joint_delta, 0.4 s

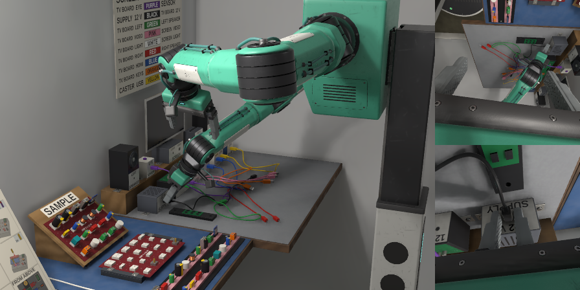R joints 47 17 -88 81 17 -65 81, 607 -30 46, 53 -1 -85, 0 100 -1, 19. L joints 59 91 -66 134 108 -63 -60, 375 306 389, 4 -51 -86, 99 -10 10, 110. Torso joints 849. Base. Camera -226 1705 803, 34 -89 -29, -93 -36 1

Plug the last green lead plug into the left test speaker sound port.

R519534515634518377536500 L500500500499500500499500 B500500500
